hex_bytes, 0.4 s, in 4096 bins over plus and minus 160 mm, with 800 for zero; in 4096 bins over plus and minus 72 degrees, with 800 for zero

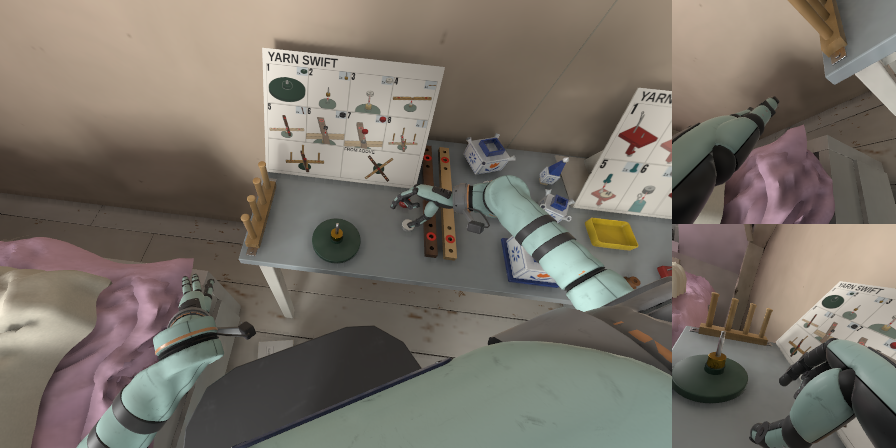R 176 582 359, -54 82 -18, -69 -32 65, 28, tips 13 11 105, 13 68 105, 5 36 62. L -240 617 134, -12 99 -7, 49 0 -87, 24, tips 47 -87 63, 23 -120 82, 4 -127 88. Base. Camera 671, 3 87 49, 100 -4 0

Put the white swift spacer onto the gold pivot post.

73872278B75A8039B4A5C800800800800800800800800800800800800800800800B45800800800800800800800800800800800800
